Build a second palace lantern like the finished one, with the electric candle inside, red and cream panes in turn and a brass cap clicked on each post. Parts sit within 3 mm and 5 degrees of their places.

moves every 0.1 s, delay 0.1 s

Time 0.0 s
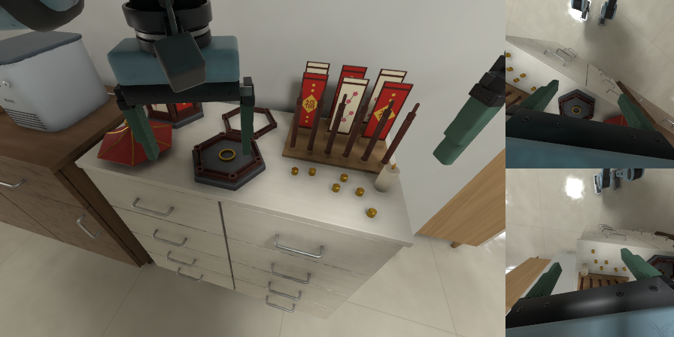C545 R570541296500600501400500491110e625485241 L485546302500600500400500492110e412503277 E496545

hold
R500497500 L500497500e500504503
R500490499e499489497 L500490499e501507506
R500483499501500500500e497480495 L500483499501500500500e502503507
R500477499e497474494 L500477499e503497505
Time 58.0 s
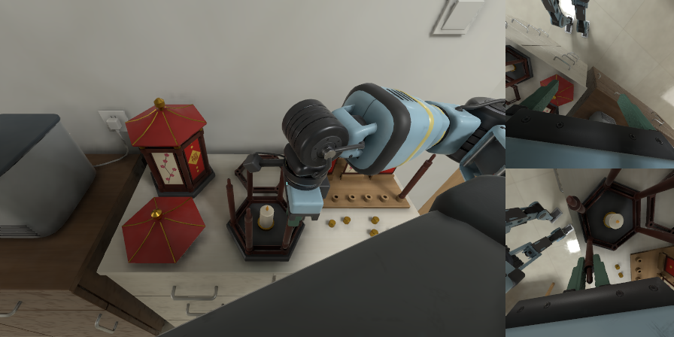C546 R522598309500600501498499600015e597553323 L428552258500600500408500461110e367521216 E477546

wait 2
R500501500
R501503500
R501505500
R501505500
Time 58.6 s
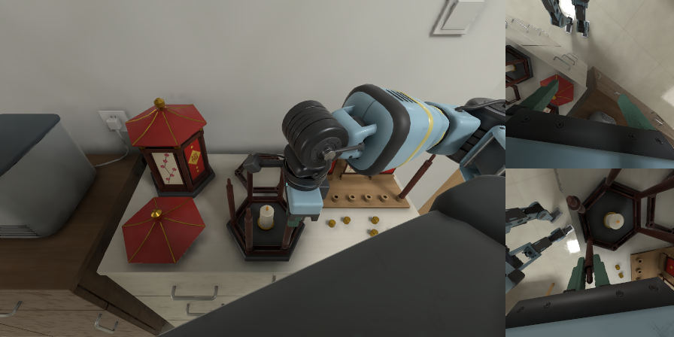C546 R522598309500600501499499600015e598553323 L428552258500600500408500461110e368521216 E477546

R500505500
R500505500
R500505500
R500504500
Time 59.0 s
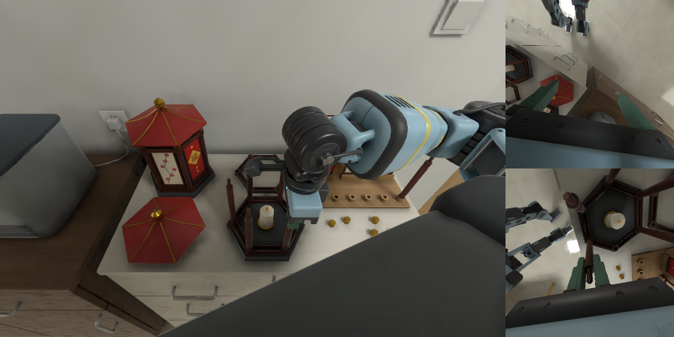C546 R522601309500600501499499600015e598554322 L428552258500600500408500461110e368521216 E477546

R500504500
R500505500
R500504500
hold
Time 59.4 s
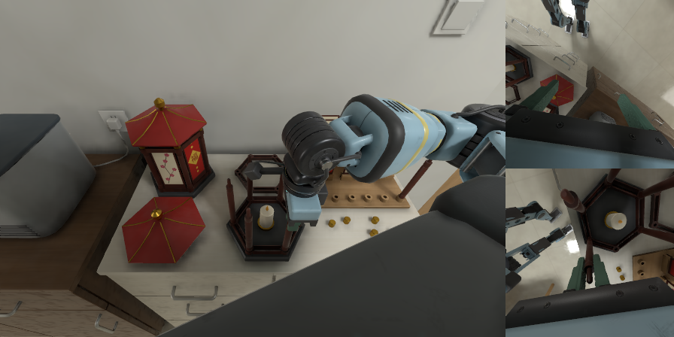C546 R522603309500600501499499600015e598555322 L428552258500600500408500461110e368521216 E477546

R500500500
hold
hold
hold
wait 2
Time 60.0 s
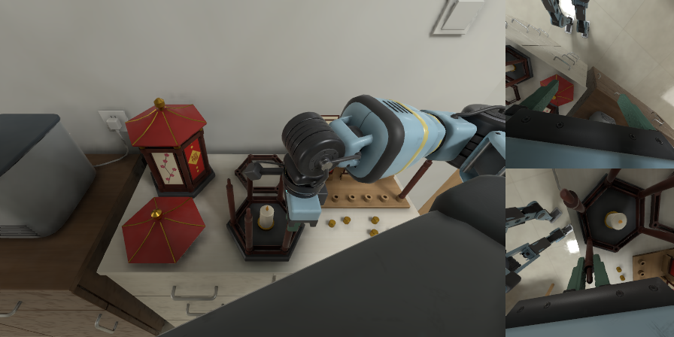C546 R522603309500600501499499600015e598555322 L428552258500600500408500461110e368521216 E477546

R500500500500500500523
hold
hold
hold
hold
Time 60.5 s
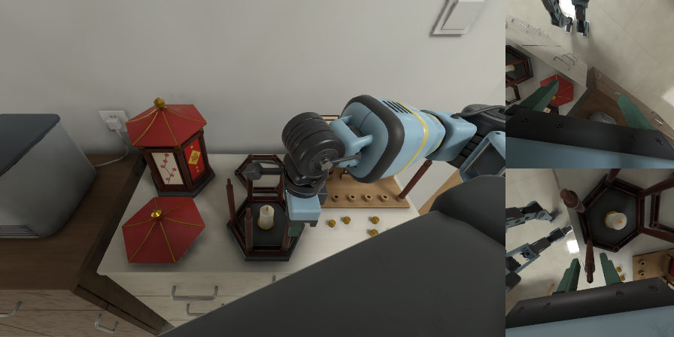C546 R522603309500600501499499600038e598555322 L428552258500600500408500461110e368521216 E477546

hold
R507500501
R521500502
R535500506
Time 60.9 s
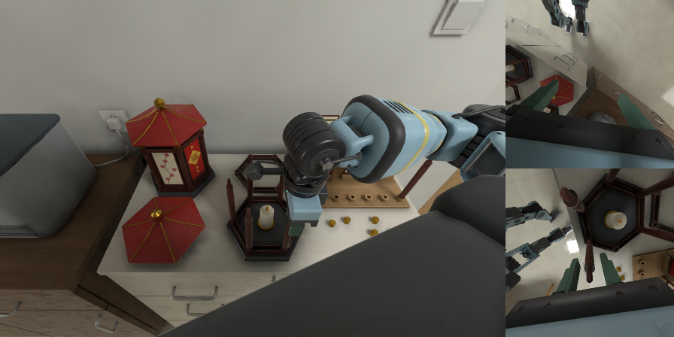C546 R524603309500600501498499600038e600555321 L428552258500600500408500461110e368521216 E477546

R544501515
R547501523
R546501528
R545502530
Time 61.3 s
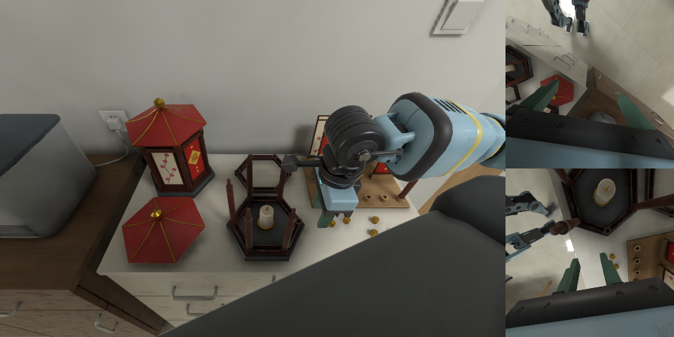C546 R541603316500600501498499600038e618551309 L428552258500600500408500461110e367521216 E477546

R545502531
R545501531
R545501531
R544501531500501499500
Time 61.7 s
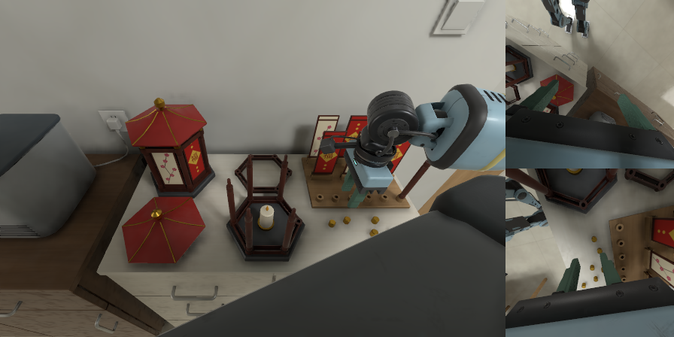C546 R561604329500600500498500600038e630547295 L428552258500600500408500461110e368521216 E477546

R544501530
R545501530500500500503
R545501529
R547502525
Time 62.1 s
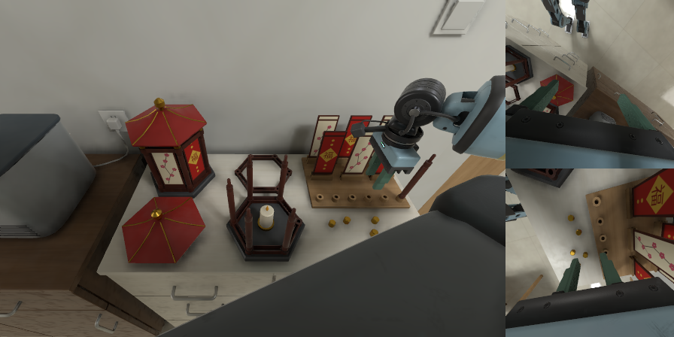C546 R581604343500600500499500600039e635544288 L428552258500600500408500461110e368521216 E477546

R550502519
R547500512
R539500505
R527500501
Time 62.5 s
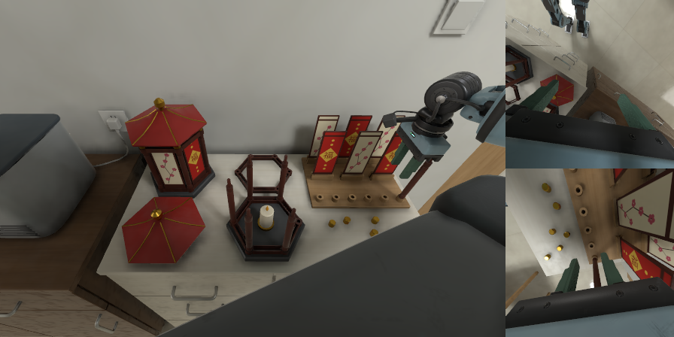C546 R601605351500600499499501600041e637542284 L428552258500600500408500461110e367521216 E477546

R512500500
hold
R500500500500500499500
hold
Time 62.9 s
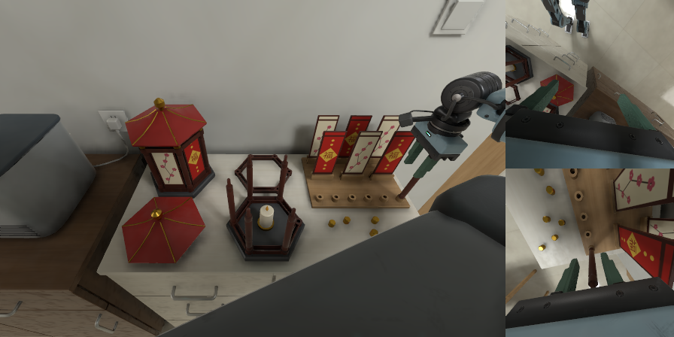C546 R609605352500600500499500600041e638541281 L428552258500600500408500461110e368521216 E477546

hold
R509500500
R517500500e504502493
R517500499501500499500e503502493
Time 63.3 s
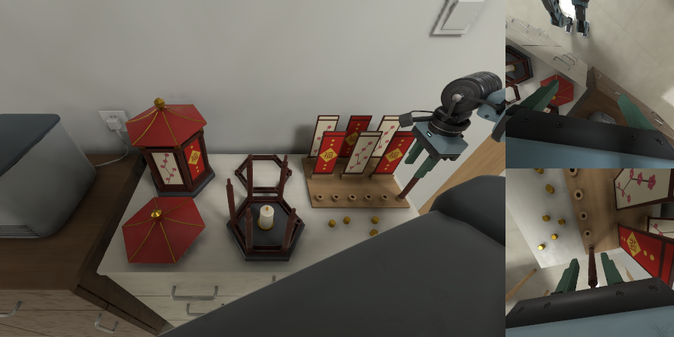C546 R610604352501600500499500600041e639540281 L428552258500600500408500461110e368521216 E477546

R511500500e501498496
R506500500500500500500e501498498
hold
hold
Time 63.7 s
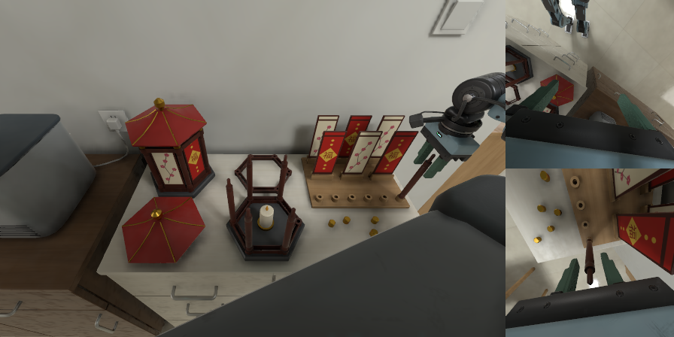C546 R615605352501600500499500600041e639541279 L428552258500600500408500461110e367521216 E477546

R500501499500500500469
hold
R500500500
hold
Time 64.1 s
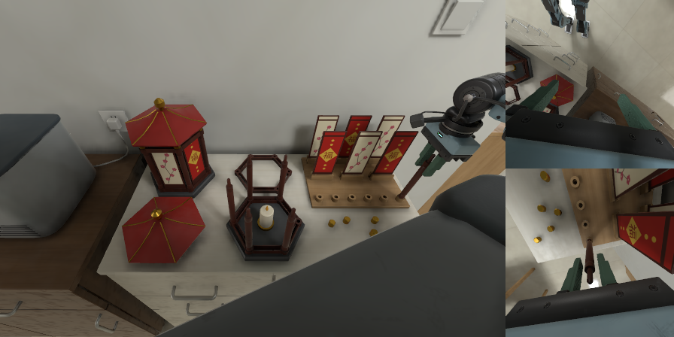C546 R615605352501600500499500600021e639541279 L428552258500600500408500461110e367521216 E477546

hold
hold
R500498500
R500488500500500500490
R497479499
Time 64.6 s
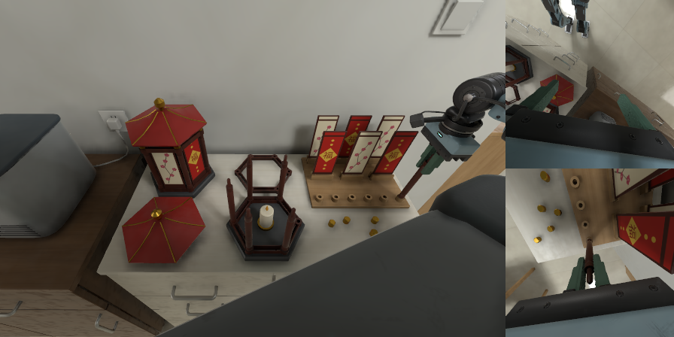C546 R615604352501600500499500600015e639541279 L428552258500600500408500461110e367521216 E477546

R483477496
R468481492
R455489488
R450497487
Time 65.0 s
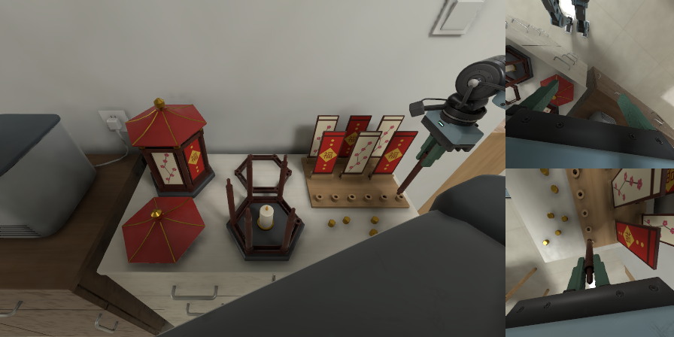C546 R608596350501600501499499600015e639540279 L428552258500600500408500461110e367521216 E477546

R448500486
R448500486
R448500486
R447500486
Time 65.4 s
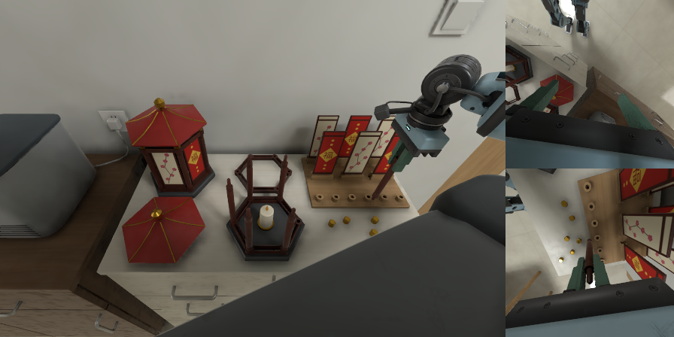C546 R586595344501600501499499600015e636542286 L428552258500600500408500461110e367521216 E477546

R447500486
R448501486500500501500
R448501486e477507531
R448500486
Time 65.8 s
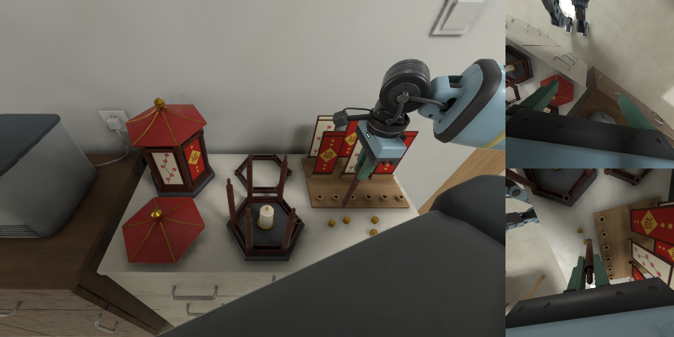C546 R563595337501600501499499600015e629546298 L428552258500600500408500461110e368521216 E477546

R448499486
R450501487
R461506490
R475510493
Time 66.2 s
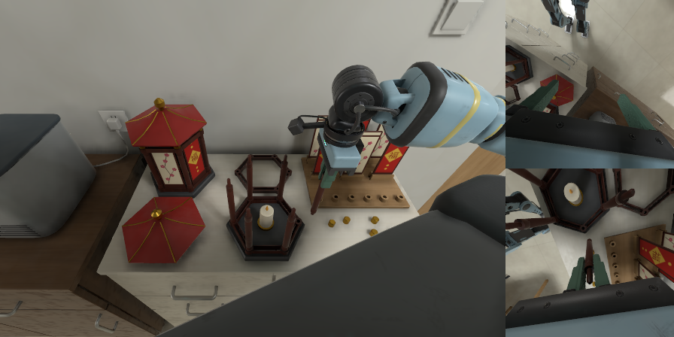C546 R540595331501600501499499600015e614550313 L428552258500600500408500461110e368521216 E477546

R487507496
R496503499
R500501500
hold
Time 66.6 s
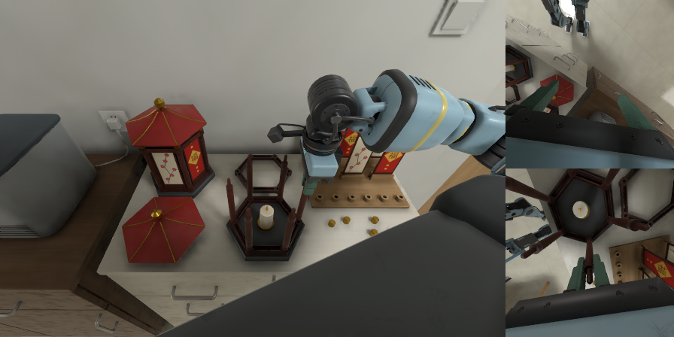C546 R533598329500600501499499600015e608552317 L428552258500600500408500461110e367521216 E477546

hold
R500501499
R501503499
R501504499
R501505499
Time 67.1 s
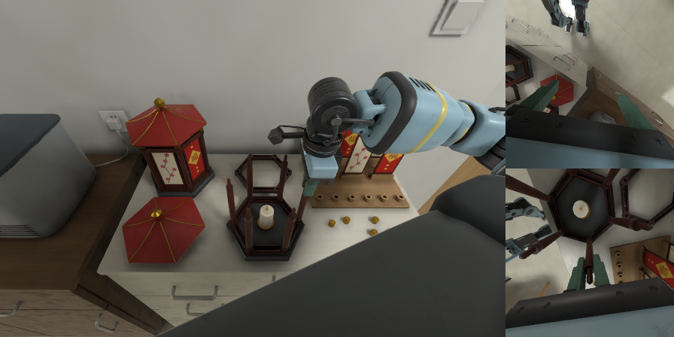C546 R533599329500600501499499600015e609553316 L428552258500600500408500461110e368521216 E477546

R501505499
R500505500
R500505500
R500505500
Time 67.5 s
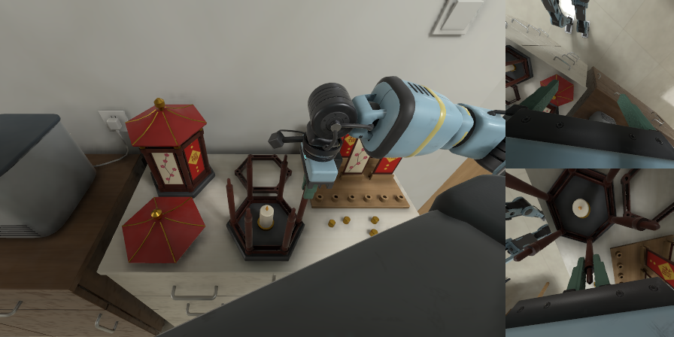C546 R533601329500600501499499600015e609553316 L428552258500600500408500461110e367521216 E477546

R500505500
R500505500
R500504500
hold
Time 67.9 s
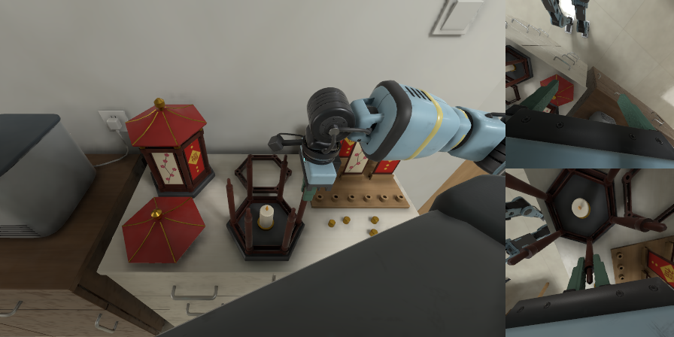C546 R533603329500600501499499600015e609554316 L428552258500600500408500461110e367521216 E477546

R500500500
hold
hold
hold
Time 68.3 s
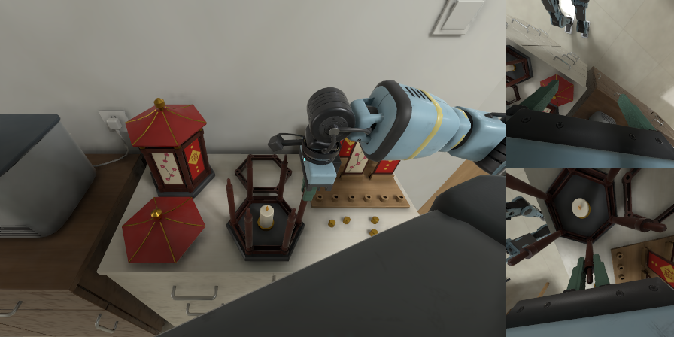C546 R533603329500600501499499600015e609554316 L428552258500600500408500461110e367521216 E477546

hold
hold
R500500500499500500523
hold
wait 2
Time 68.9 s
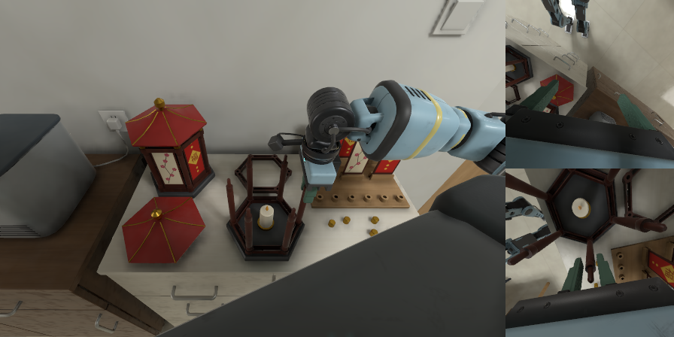C546 R533603329500600501499499600033e609554316 L428552258500600500408500461110e367521216 E477546

R506500500500498500500
R516500501500493500500
R521499507500489500500
R520499517500486500500
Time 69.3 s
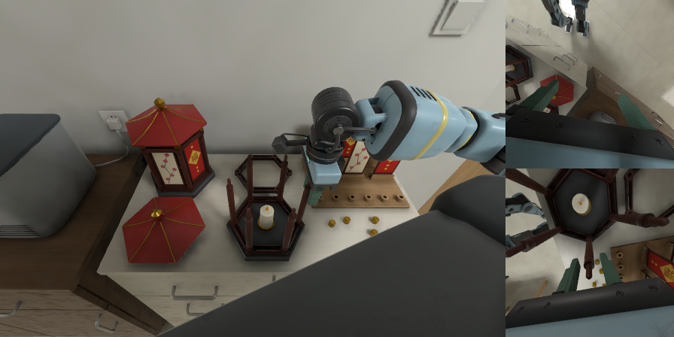C546 R537603329500600501494499600038e612554314 L428552258500600500408500461110e368521216 E477546

R512499529500483500500
R501499538500482500500
R493500543500482500497
R488502543500483500497
